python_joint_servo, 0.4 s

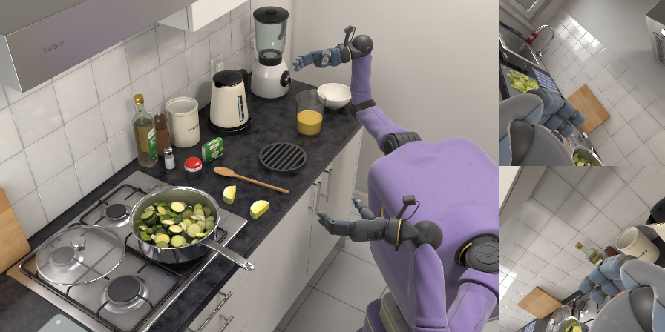R joints 14 78 73 116 96 -89 116, 345 -466 1343, 70 71 -4, 67 -68 -31, 83, tips 17 -11 104, 26 92 107, 7 92 107. L joints 81 44 -23 139 -125 81 -45, 450 140 1285, 38 -92 -7, -92 -38 7, 83, tips 17 11 104, 26 -92 107, 7 -92 107. Torso joints 273. Camera 849 1027 2173, -16 -77 -62, -98 20 -1
right.servo_j([0.242, 1.359, 1.273, 2.031, 1.668, -1.560, 2.017])
right.gripper.move(0.083)
right.move_thumb(0.017, -0.011, 0.104)
right.move_index(0.026, 0.092, 0.107)
right.move_middle(0.007, 0.092, 0.107)
left.servo_j([1.420, 0.776, -0.407, 2.427, -2.183, 1.408, -0.779])
left.gripper.move(0.083)
left.move_thumb(0.017, 0.011, 0.104)
left.move_index(0.026, -0.092, 0.107)
left.move_middle(0.007, -0.092, 0.107)
torso.move(0.273)

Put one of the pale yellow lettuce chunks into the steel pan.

right.servo_j([0.344, 1.346, 1.180, 2.032, 1.652, -1.587, 2.018])
left.servo_j([1.421, 0.797, -0.429, 2.422, -2.181, 1.383, -0.768])
torso.move(0.284)
